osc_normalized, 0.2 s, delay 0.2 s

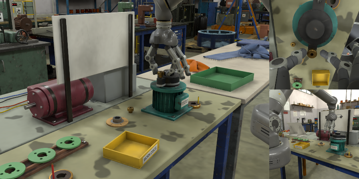R 589 263 203, 0 0 -100, -77 -64 0, 36, tips 0 -33 176, 30 103 172, 0 27 177, -30 103 172. Camera -474 720 495, 91 -29 -31, -30 -95 1

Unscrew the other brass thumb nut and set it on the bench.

[0.002, -0.004, 0.000, 0.000, 0.000, -0.002, 0.55, 0.000, 0.000, 0.000, 0.000, 0.081, -0.049, 0.000, 0.006, 0.000, 0.000, 0.081, -0.049]
